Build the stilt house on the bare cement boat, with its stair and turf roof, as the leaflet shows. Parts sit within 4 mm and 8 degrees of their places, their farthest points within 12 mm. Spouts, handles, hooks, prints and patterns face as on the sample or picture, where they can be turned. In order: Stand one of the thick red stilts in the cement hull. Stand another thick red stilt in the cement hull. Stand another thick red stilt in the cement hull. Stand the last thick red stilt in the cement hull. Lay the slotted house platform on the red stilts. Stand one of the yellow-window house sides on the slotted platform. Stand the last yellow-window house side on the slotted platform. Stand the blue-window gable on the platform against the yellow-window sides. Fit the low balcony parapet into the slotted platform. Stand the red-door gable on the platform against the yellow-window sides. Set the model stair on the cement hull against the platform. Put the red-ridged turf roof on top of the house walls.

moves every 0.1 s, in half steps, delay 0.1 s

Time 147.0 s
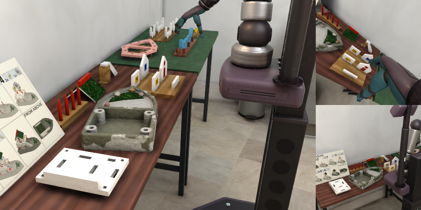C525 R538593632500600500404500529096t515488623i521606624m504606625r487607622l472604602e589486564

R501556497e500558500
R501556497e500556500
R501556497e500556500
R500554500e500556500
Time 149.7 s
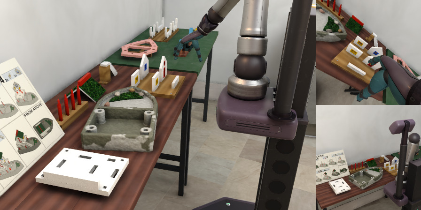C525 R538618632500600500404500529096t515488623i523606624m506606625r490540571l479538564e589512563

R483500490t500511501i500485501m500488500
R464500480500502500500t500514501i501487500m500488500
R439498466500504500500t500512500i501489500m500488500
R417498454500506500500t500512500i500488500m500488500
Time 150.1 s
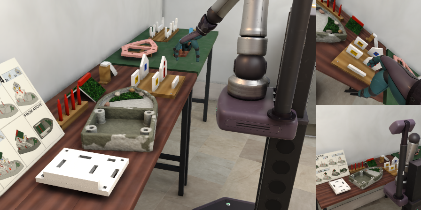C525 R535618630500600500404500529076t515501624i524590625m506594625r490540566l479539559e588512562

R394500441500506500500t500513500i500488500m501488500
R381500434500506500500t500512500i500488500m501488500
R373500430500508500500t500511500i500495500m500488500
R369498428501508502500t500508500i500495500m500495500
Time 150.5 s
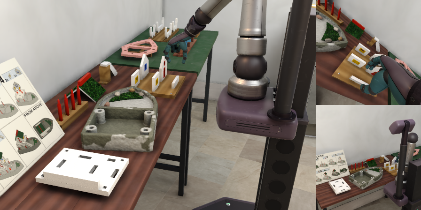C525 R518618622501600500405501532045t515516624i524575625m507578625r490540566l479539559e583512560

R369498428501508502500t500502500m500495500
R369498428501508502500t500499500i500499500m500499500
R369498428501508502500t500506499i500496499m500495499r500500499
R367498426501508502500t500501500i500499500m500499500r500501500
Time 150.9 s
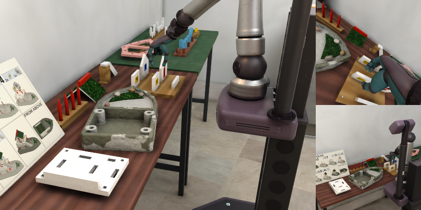C525 R498619611501600500407501536037t515520624i524572625m506572625r490540566l479539559e576512559

R367498426501508502500t500507499i500496500m500496499r500500499l500500499
R367498426501508502500t500499500i500501500m500501500r500500501l501500500
R367498426501508502500
R368498424500508500500i500502500l500500501
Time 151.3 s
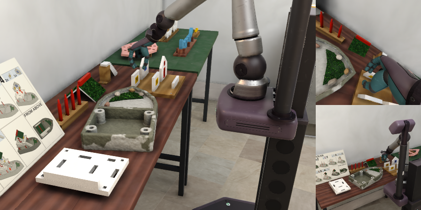C525 R477618600500600500409500540030t515524624i524570625m506570625r490540566l479539559e562514556

R368498424500508500500
R368498424501508502500
R369500426501508502500
R369500426501508502500
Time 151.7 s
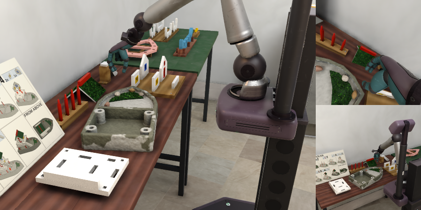C525 R455619588501600500410501544034t515523624i524571625m506571625r490540566l479539560e547518549

R371504427501508502500
R375504430501508502500
R385506434
R399508442501506502500
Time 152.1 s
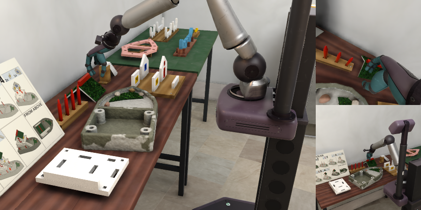C525 R435619577500600500412500548034t515523624i524571625m506571625r490540566l478539560e533526541

R419512455
R439514466500504500500
hold
R484504491
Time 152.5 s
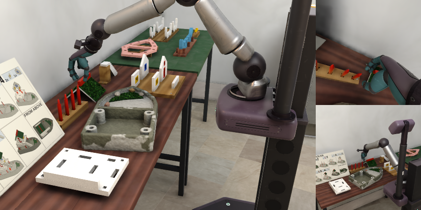C525 R422621570500600500414500550034t515523624i524571625m506571625r490540566l478539560e524533537

R497500497
hold
hold
hold
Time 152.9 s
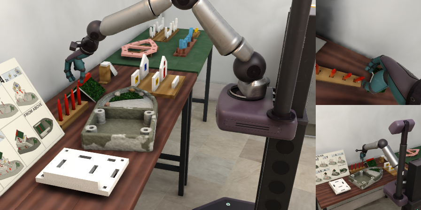C525 R420622569500600500414500551034t515523624i524571625m506571625r490540566l478539560e524534536

hold
hold
R503496503
R506496504
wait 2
R503498501
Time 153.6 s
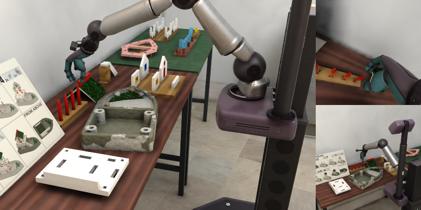C525 R421621569500600500414500551034t515523624i524571625m506571625r490540566l478539560e524534537

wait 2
R503516501t500501500
R503534501t500505500i500498500m500498500r500500498l500500499
R504556500t500504500i500496500m500496500r500500499l501500500
R504566499t500504500i500496500m500496500
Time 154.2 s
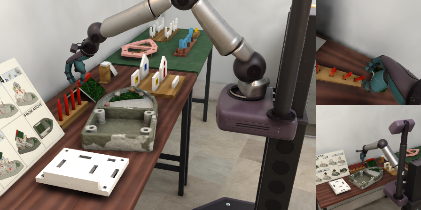C525 R421626569501600500414500551028t515526624i524569625m506569625r490540565l479539559e523535536

R504562499t500501500i499500500m499500500
R504552499t500505499i500498500m500498500r500500499l500500499
R503532501t500501500i500499500m500499500r500500501l499500500
Rt500504499i500497499m500497499r500500499l500500499
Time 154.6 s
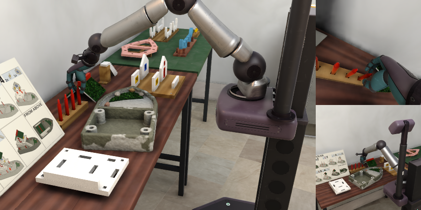C525 R421635569500600500414500551022t515530624i524567625m506567625r490540565l479539559e520538536

Rt500497501i500501500m500501500r500500501l500500501
Rt500502500i500499500m500499500r500501500l501500500
Rt500502501i500498501m500497501r500500501
Rt500504500i500497500
Rt500503500i500496500m500496500
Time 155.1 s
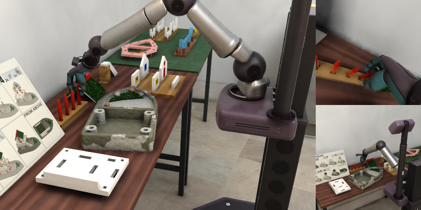C525 R421636569500600500414500551019t515531624i524565625m506565625r490540566l479539559e519539536

Rt500504500i500495500m500495500
Rm500495500
Rt500503500i500495500m500495500
Rt500504500i500495500m500495500
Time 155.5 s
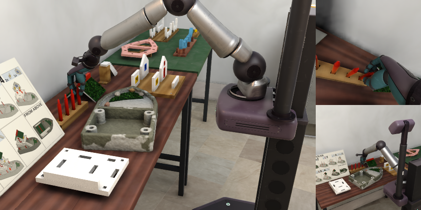C525 R421636569500600500414500551010t515535624i524560625m506559626r490540566l479539559e519539536

Rt500499500i500495500m500500499
hold
Rt500506498i500498499m500497499r500500499
Rt501512497i499498499m500494499r500500497l500500498
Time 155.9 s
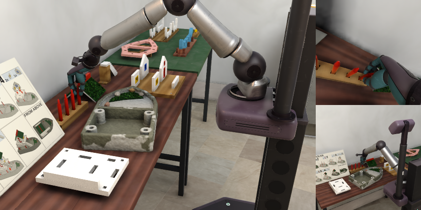C525 R421636569500600500414500551009t515533625i524556626m506558625r490540566l479539559e519539536

Rt501508498i499500499m500496499l500500497
Rt501507498i499498499r500500497
Rt500508498i499496499m500495498r500500497l500500497
Rr500500497
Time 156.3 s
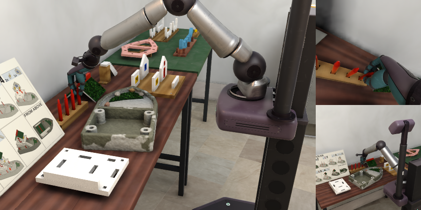C525 R421636569500600500414500551007t516536624i524557625m506558625r491540563l479539556e519539536

Rr500500497l501501498
Rr500500497l501501498
hold
R503498501
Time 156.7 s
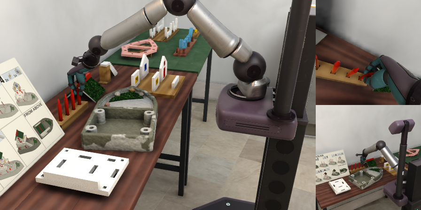C525 R421636569500600500414500551006t515535625i523556626m507557626r491540559l479540553e519539536

R503486501t501509497r499501499l500501499
R503472501
R503452501
R504440500r500501499l500501499
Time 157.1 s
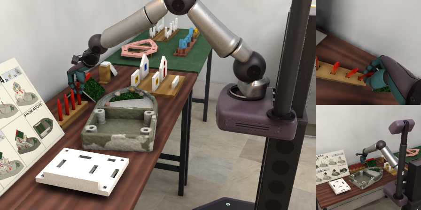C525 R421632569500600500414500551006t516536624i523556626m507557626r490541558l479541552e521537536

R510430494
R520426485
R534428471r500502499
R549434456
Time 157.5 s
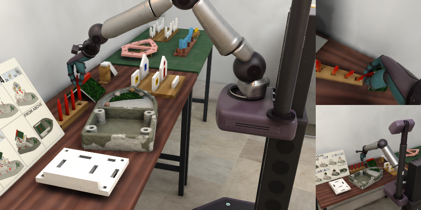C525 R423622567500600500414500551006t516536624i523556626m507557626r490542557l478542552e526532535

R566444439
R584456425
R597468414
R605478406m499494497
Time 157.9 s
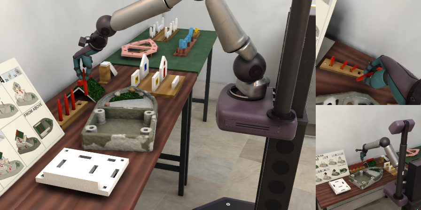C525 R434614556500600500414500551006t516536624i523556626m507557626r490543556l478542551e538524528

R609486402t501510497i499496498m499493497
R609494400t501511497
R610500399i499495498m500493497
R609504402
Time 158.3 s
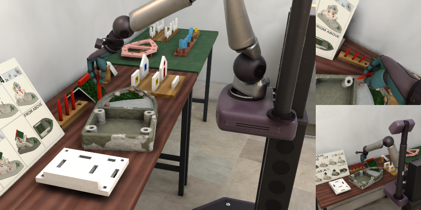C525 R451612540500600500414500551006t516536624i523556625m506557625r490543556l478542551e554517521

R606506405
R602508410
R597510414
R592510418
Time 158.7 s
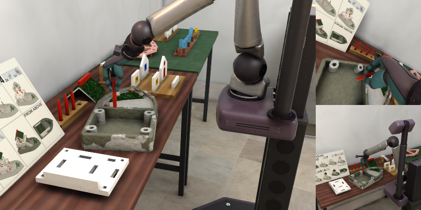C525 R467614525500600500414500551006t516536625i523556625m506557625r490543556l478542551e567514519

R587510422
R583508428
R576510433
R570510439
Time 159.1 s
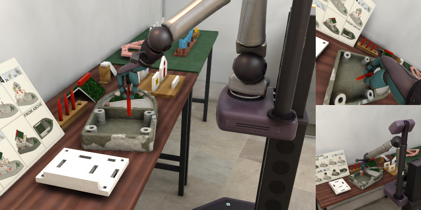C525 R480615513500600500414500551006t516536625i523556625m506557625r490543556l478542551e575512520

R562512445
R555512450
R546516460
R536516471
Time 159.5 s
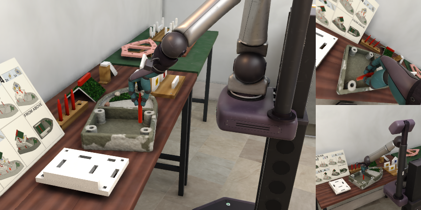C525 R489617504500600500414500551006t516536625i523556625m506557625r490543556l478542551e578511521

R523512482
hold
R506502498
hold
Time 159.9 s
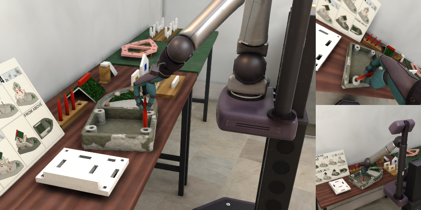C525 R492619502500600500414500551006t516536625i523556625m506557625r490543556l478542551e579511521

Rt500511496i500496498m499493496l500500499
hold
hold
R501502502
R501506502
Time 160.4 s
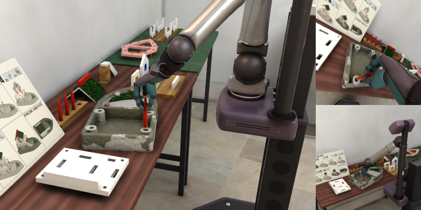C525 R492619502500600500414500551005t516536624i524556625m506556625r490543556l478542551e579512521

R503510501502500499500
R502512499
R502514499
R501514502
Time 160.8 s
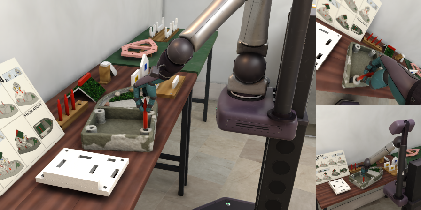C525 R492621502501600501414500551005t516536624i524556625m506556625r490543556l478542551e578512519

R501514502
R501512502
R503512501
R503512501
